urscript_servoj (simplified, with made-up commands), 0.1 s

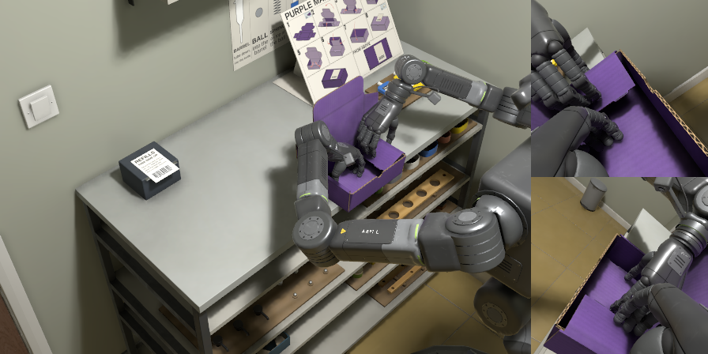R joints 58 29 -47 89 84 -84 -42, 477 -86 965, 1 0 -100, 3 100 0, 48, tips 15 15 125, 21 78 125, 4 76 124, -13 79 122, -26 78 110. L joints 65 24 -64 77 92 -73 -46, 486 32 916, -7 -1 -100, 1 100 -1, 73, tips 15 -1 124, 21 -89 126, 4 -90 124, -12 -90 121, -27 -91 109. Torso joints 325. Base. Camera -369 1063 2177, 55 -48 -68, -68 -74 -3
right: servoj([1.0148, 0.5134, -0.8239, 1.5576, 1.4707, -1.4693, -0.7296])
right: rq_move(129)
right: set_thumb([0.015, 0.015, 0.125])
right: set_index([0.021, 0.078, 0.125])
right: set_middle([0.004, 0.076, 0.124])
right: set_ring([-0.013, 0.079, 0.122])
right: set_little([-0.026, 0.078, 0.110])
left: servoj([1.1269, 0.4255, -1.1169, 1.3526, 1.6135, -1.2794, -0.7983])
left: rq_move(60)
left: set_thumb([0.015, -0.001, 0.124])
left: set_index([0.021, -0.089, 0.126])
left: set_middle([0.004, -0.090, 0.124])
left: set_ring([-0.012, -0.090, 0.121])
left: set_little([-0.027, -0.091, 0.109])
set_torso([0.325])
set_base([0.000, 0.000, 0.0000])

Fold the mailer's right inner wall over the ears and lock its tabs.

right: servoj([0.9977, 0.5131, -0.8295, 1.5468, 1.4621, -1.4561, -0.7472])
right: rq_move(152)
right: set_thumb([0.015, 0.024, 0.124])
right: set_index([0.021, 0.074, 0.125])
right: set_middle([0.004, 0.076, 0.125])
right: set_ring([-0.013, 0.075, 0.122])
right: set_little([-0.028, 0.077, 0.109])
left: servoj([1.1043, 0.4236, -1.1217, 1.3287, 1.6195, -1.2752, -0.8245])
left: rq_move(100)
left: set_thumb([0.015, -0.005, 0.125])
left: set_middle([0.004, -0.090, 0.126])
left: set_little([-0.028, -0.092, 0.108])
